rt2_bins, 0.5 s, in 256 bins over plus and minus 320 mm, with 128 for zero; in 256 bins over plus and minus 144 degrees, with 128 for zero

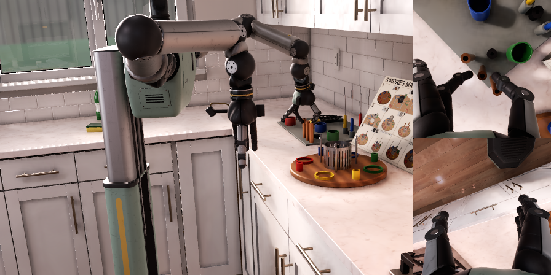R 338 -358 193, 0 0 -100, 0 100 0, 126, tips 0 -75 145, 23 74 147, 0 74 147, -23 74 147. L 537 419 92, 12 27 -96, 86 -51 -4, 34, tips 0 27 145, 23 -100 131, 0 -25 146, -23 -101 131. Base. Camera 448 -1605 573, -16 95 -26, 99 15 -7

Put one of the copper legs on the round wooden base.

0 128 128 128 128 128 128 0 128 128 128 128 128 128 128 128 128 128 128 128 128 128 128 128 128 128 224 128 124 128 128 128 129 128 132 128 128 128 128 128 128 128
